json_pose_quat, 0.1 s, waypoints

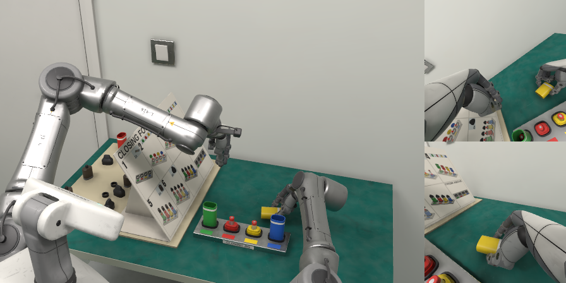R 788 66 28, -35 48 -80, 80 60 1, 20, tips 14 25 134, 17 74 135, 7 47 74, -11 44 66. L 674 182 214, 1 1 -100, -89 -45 -2, 0, tips 18 -46 134, 25 -58 135, 7 -54 135, -11 -44 65. Base. Camera -204 -595 959, 64 59 -50, 68 -73 0
{"right": {"position": [0.788, 0.066, 0.028], "rotation": [0.279, -0.422, -0.851, -0.142], "gripper": 0.020, "thumb": [0.014, 0.025, 0.134], "index": [0.017, 0.074, 0.135], "middle": [0.007, 0.047, 0.074], "ring": [-0.011, 0.044, 0.066]}, "left": {"position": [0.674, 0.182, 0.214], "rotation": [0.008, -0.851, 0.524, -0.003], "gripper": 0.000, "thumb": [0.018, -0.046, 0.134], "index": [0.025, -0.058, 0.135], "middle": [0.007, -0.054, 0.135], "ring": [-0.011, -0.044, 0.065]}, "base": [0.000, 0.000, 0.000]}

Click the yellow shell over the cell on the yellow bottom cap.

{"right": {"position": [0.788, 0.066, 0.045], "rotation": [0.275, -0.420, -0.853, -0.140], "gripper": 0.006, "thumb": [0.015, 0.036, 0.132], "index": [0.018, 0.063, 0.133], "middle": [0.007, 0.047, 0.071], "ring": [-0.011, 0.045, 0.063]}, "left": {"rotation": [0.008, -0.853, 0.522, -0.005], "thumb": [0.018, -0.050, 0.134], "index": [0.025, -0.056, 0.135], "middle": [0.007, -0.052, 0.135], "ring": [-0.011, -0.045, 0.065]}}
